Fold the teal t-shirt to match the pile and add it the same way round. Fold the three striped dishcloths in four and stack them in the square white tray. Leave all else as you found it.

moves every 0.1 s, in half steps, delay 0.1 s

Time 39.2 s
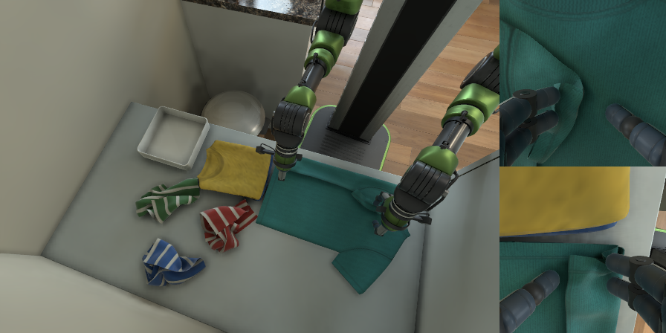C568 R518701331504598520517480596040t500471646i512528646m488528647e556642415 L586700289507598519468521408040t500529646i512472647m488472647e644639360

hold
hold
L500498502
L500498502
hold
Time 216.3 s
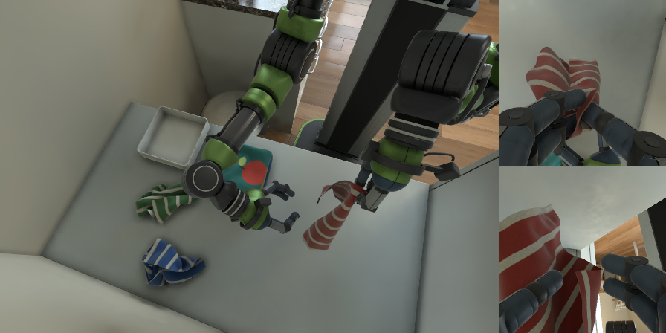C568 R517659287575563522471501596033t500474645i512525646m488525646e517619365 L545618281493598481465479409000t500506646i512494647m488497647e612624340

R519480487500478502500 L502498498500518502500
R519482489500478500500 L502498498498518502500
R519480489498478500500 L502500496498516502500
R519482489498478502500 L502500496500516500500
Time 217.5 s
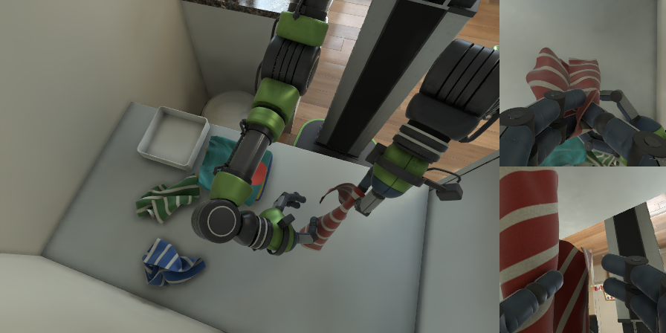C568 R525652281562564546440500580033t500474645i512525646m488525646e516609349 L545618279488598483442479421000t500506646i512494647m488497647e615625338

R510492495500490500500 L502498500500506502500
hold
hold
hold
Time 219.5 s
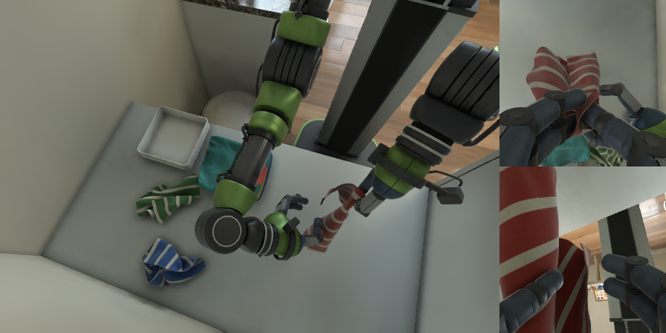C568 R526651280559564549436500577033t500474645i512525646m488525646e516606345 L545618279487598484440479423000t500506646i512495647m488497647e616625338

hold
hold
hold
hold
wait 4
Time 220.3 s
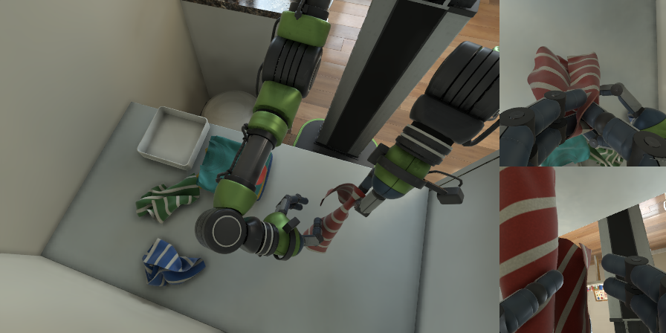C568 R526651280559564549436500577033t500474645i512525646m488525646e516606345 L545618279487598484440479423000t500506646i512495647m488497647e616625338

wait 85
R504500508500502500500t500499500i500501500m500501500
R509504514500506500500
R515510519500508500500
R519516525500510500500
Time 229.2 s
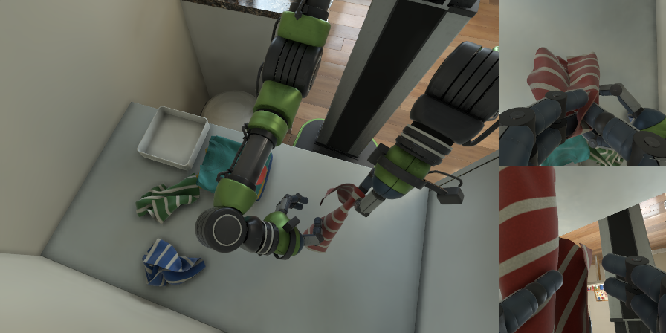C568 R526651280559564549437500577035t500474645i512525646m488526646e517607346 L545618278487598484440479423000t500506646i512496646m488497647e616625338

R522518527500512500500
R522518529500512500500
R522518529500512500500
R520518529500512500500
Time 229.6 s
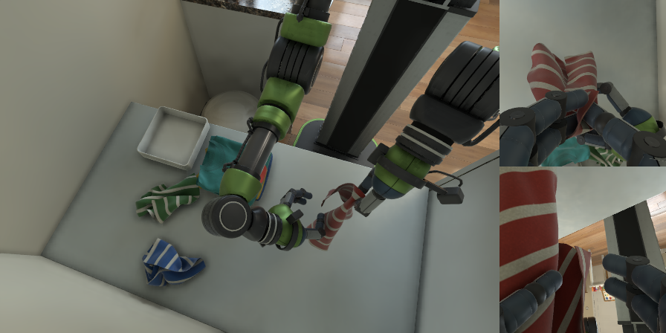C568 R529654284562564545441500581035t500473645i512525646m488526646e519612352 L545618279487598484440479423000t500506646i512496646m488497647e616625338

R519516525500512500500
R517514521
R513508515500506500500
hold
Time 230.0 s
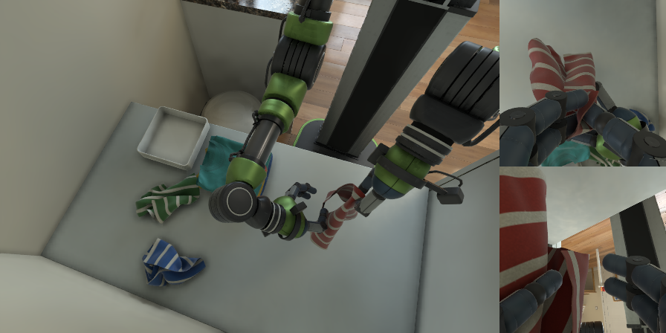C568 R532657288565564541446500584035t500473645i512525646m488526646e522617359 L545618279487598484440479423000t500506646i512496646m488497647e616625338

hold
hold
hold
hold
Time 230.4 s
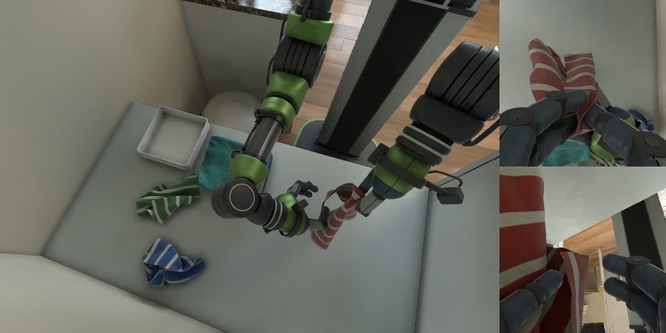C568 R533657289565564540448500585035t500473645i512525646m488526646e523618360 L545618279487598484440479423000t500506646i512496646m488497647e616625338

hold
hold
hold
hold
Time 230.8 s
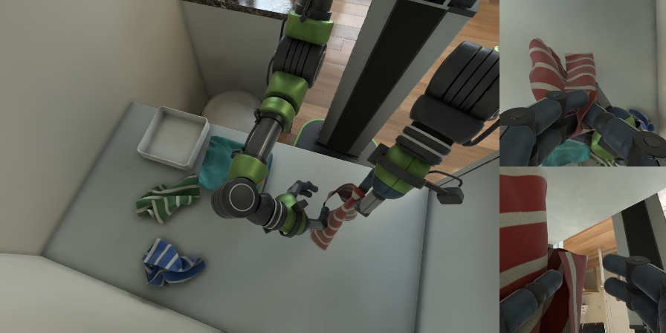C568 R533657289565564540448500585035t500473645i512525646m488526646e523618360 L545618279487598484440479423000t500506646i512496646m488497647e616625338

hold
hold
hold
hold
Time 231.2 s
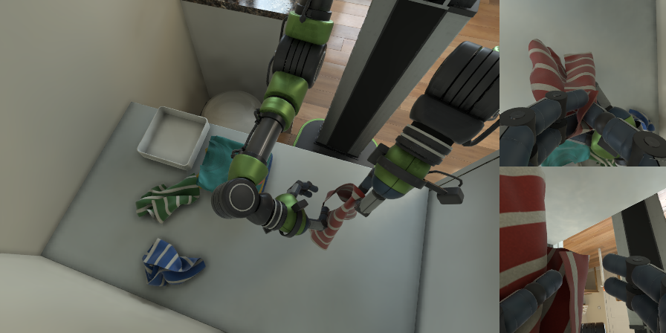C568 R533657289565564540448500585035t500473645i512525646m488526646e523618360 L545618279487598484440479423000t500506646i512496646m488497647e616625338

hold
hold
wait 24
R508502500
R516506495
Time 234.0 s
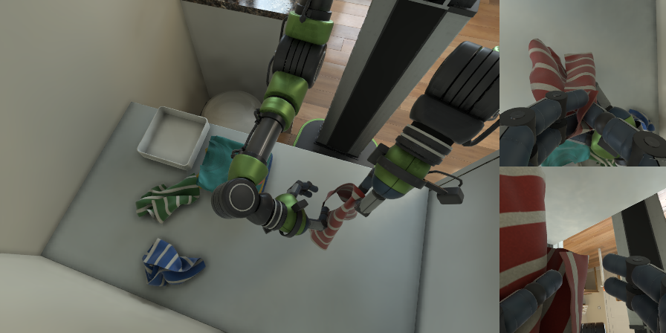C568 R533657289565564540448500585035t500473645i512525646m488526646e523618360 L545618279487598484440479423000t500506646i512496646m488497647e616625338

R522510493
R526514494
R528516500
R528518506
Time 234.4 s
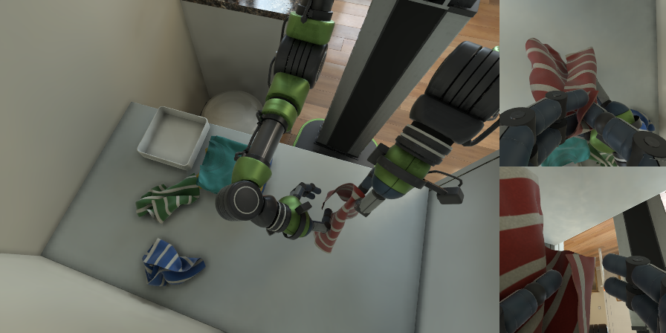C568 R535659288565564540447500585035t500473645i512525646m488526646e523618360 L545618279487598484440479423000t500506646i512496646m488497647e616625338

R525518513
R521518515
R515514513
hold
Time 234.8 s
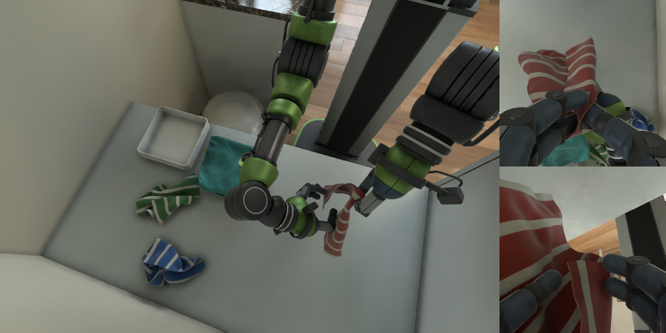C568 R539662289565564540447500585035t500473645i512525646m488526646e525619361 L545618279487598484440479423000t500506646i512496646m488497647e616625338

hold
hold
hold
hold
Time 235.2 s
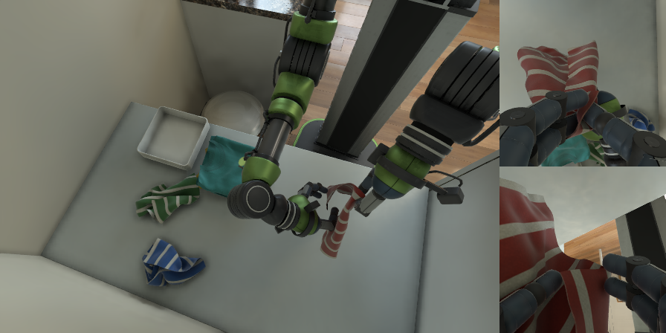C568 R540663289565564540447500585035t500473645i512525646m488526646e526620362 L545618279487598484440479423000t500506646i512496646m488497647e616625338

hold
hold
hold
hold
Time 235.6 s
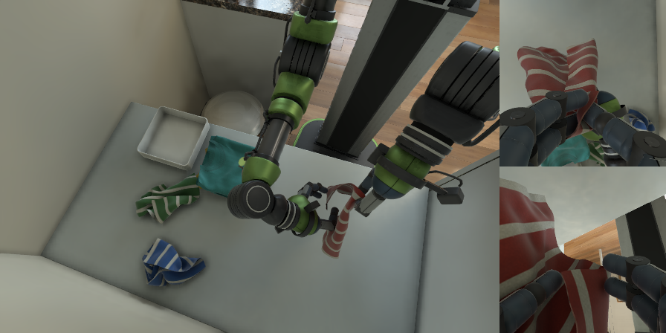C568 R540663289565564540448500585035t500473645i512525646m488526646e526620362 L545618279487598484440479423000t500506646i512496646m488497647e616625338

hold
hold
hold
hold
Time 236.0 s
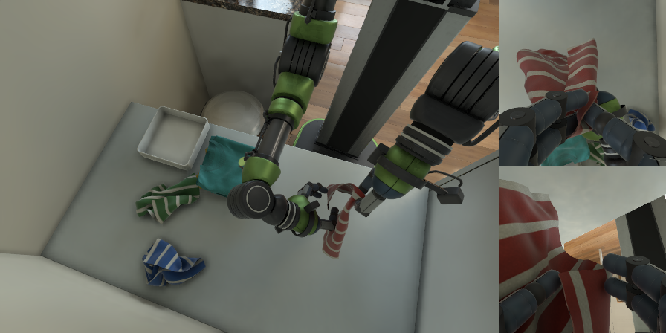C568 R540663289565564540448500585035t500473645i512525646m488526646e526620362 L545618279487598484440479423000t500506646i512496646m488497647e616625338

hold
hold
hold
hold
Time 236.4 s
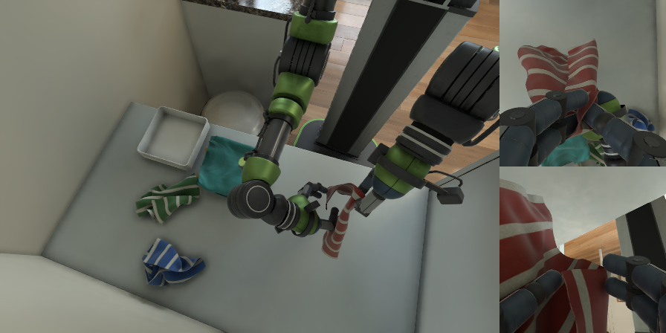C568 R540663289565564540448500585035t500473645i512525646m488526646e526620362 L545618279487598484440479423000t500506646i512496646m488497647e616625338

hold
hold
hold
hold
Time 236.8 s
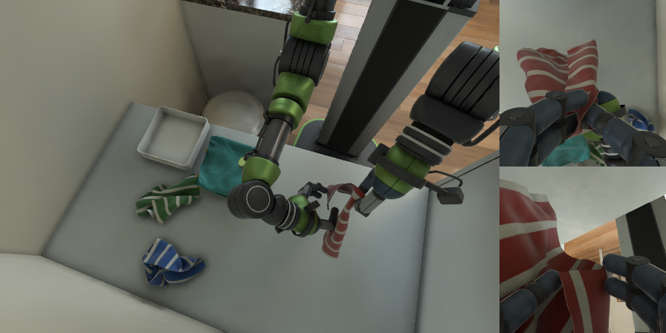C568 R540663289565564540448500585035t500473645i512525646m488526646e526620362 L545618279487598484440479423000t500506646i512496646m488497647e616625338

R502498504
R506494504
R508492506
R512490505t500504499i500497499m500497499
R512490505t500508498i500494499m500494499
R510492505t500509498i500493499m500493499
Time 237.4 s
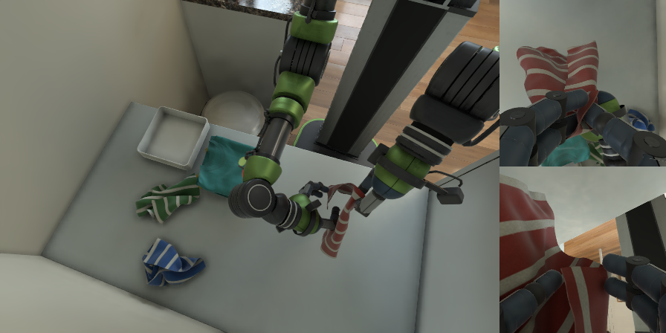C568 R540662290565564540448500585034t500474645i512525646m488525646e526620363 L545618279487598484440479423000t500506646i512496646m488497647e616625338

hold
Rt500502500
Ri500499500
Rt500498501i500500501m500500501
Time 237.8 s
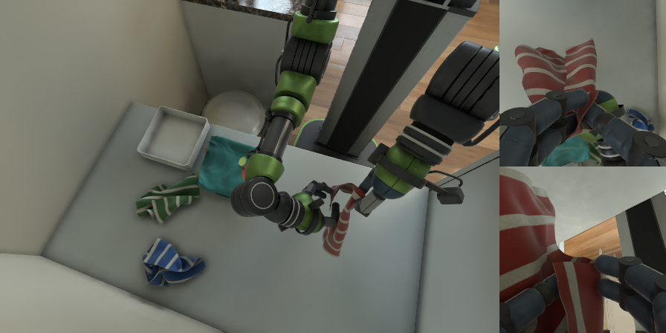C568 R542661290565564540448500585019t500482643i512519645m488519645e527620364 L545618279487598484440479423000t500506646i512496646m488497647e616625338

Rt500496502i500503501m500503501
Rt500501500i500499500m500499500
Rt500507498i500494499m500494499
Rt500510497i500492498m500492498
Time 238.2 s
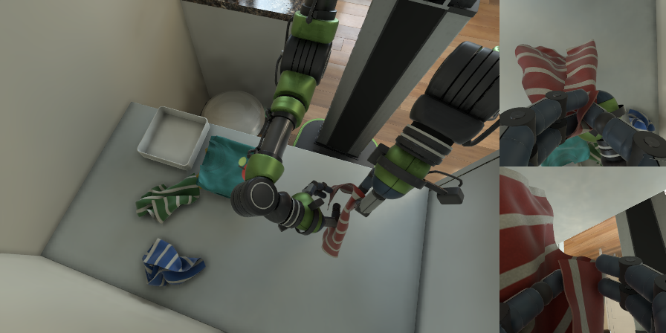C568 R542661290565564540448500585023t500480645i512520646m488520646e527620364 L545618279487598484440479423000t500506646i512496646m488497647e616625338

Rt500510497i500492498m500492498
Rt500512496i500490497m500490497
Rt500511496i500490497m500490497
Rt500511495i500489496m500489496
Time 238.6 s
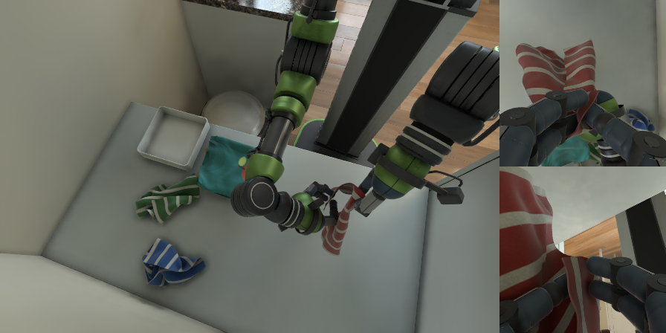C568 R542661290565564540448500585001t500492641i512510644m488511644e527620364 L545618279487598484440479423000t500506646i512496646m488497647e616625338

Rt500511495i500489496m500489496
Rt500516492i500486494m500485494
Rt500517491i500485493m500485493
Ri500485493m500484493
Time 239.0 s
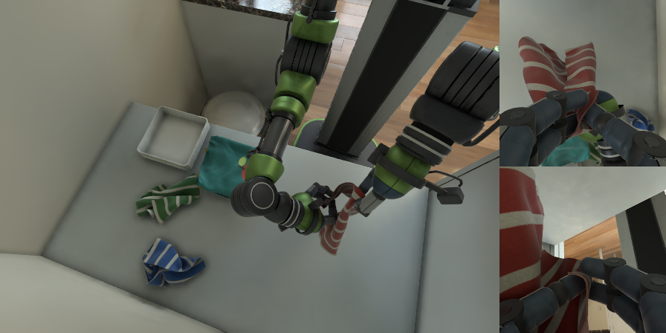C568 R542661290565564540448500585000t500496640i512506643m488507643e527620364 L545618279487598484440479423000t500506646i512496646m488497647e616625338

Ri500485493
Rt500517490
Ri500484492m500484492
hold
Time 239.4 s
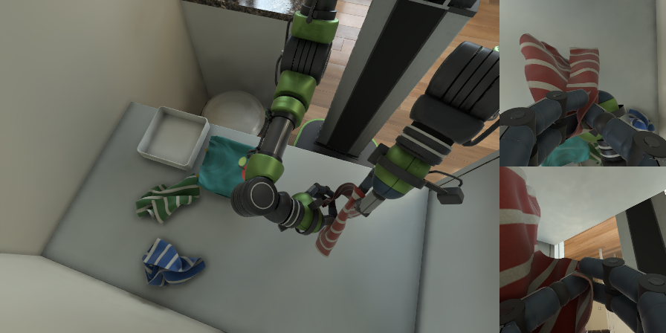C568 R542661290565564540448500585000t500497640i512505643m488506644e527620364 L545618279487598484440479423000t500506646i512496646m488497647e616625338

hold
hold
hold
L502500502
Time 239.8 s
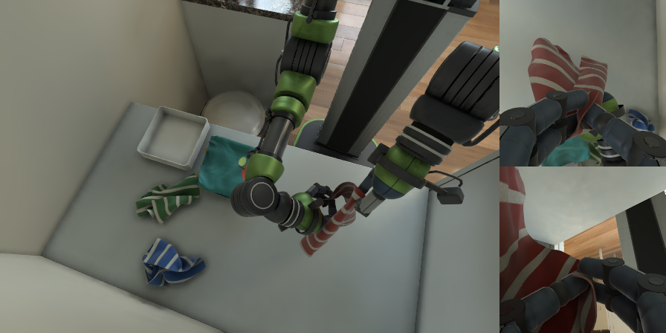C568 R542661290565564540448500585000t500497640i512505643m488506644e527620364 L545618279487598484440479423000t500506646i512496646m488497647e616625338

R498496506498502504500 L504502504500500498500
R493494512496504506500 L508506508500498498500
R483492523493508512500 L517510513502494498500
R474488534491510519500 L525516519502492498500
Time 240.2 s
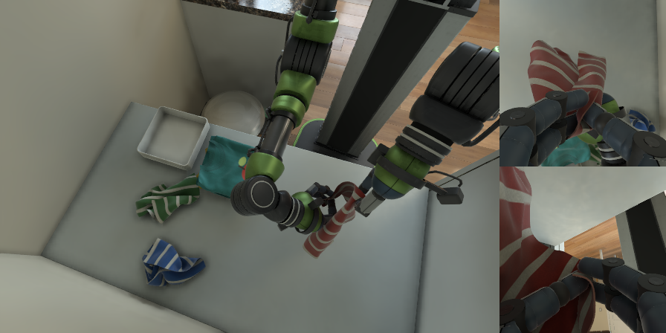C568 R541661291565565539448500585000t500497640i512505643m488506644e527621365 L545619279487598484440480423000t500506646i512496646m488497647e616625338

R468484542487512525500 L531522524504488498500
R465480548488514529500 L534526528504488498500
R465480548486516529500 L536528528504486498500
R467478548486516529500 L536530530504486498500
